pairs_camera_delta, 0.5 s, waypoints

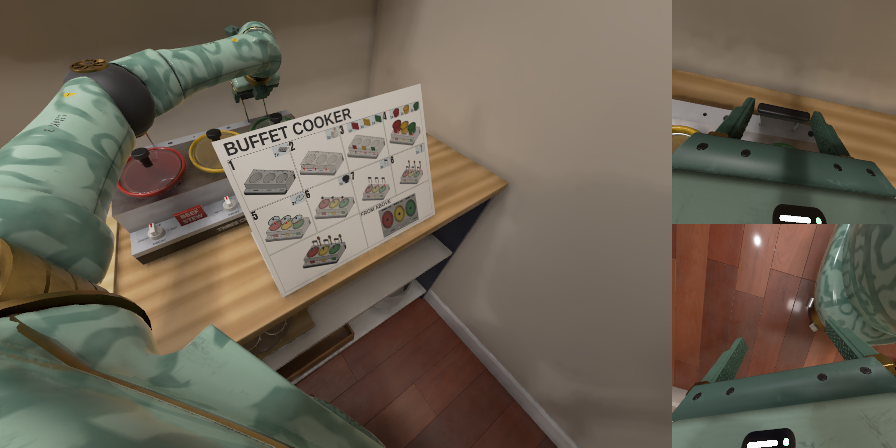R 277 767 534, -13 79 60, -87 -38 32, 110. L -238 -368 681, -40 -7 92, 85 -40 34, 78. Base. Head 30 50. Camera 1309, 0 -64 -77

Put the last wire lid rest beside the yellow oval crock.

R: position x=+0 y=+0 z=+0 | L: position x=+21 y=-19 z=-53 rotation rx=-0.6 ry=+4.1 rz=+4.8 | base forward=+0 left=+0 turn_left=+0.0
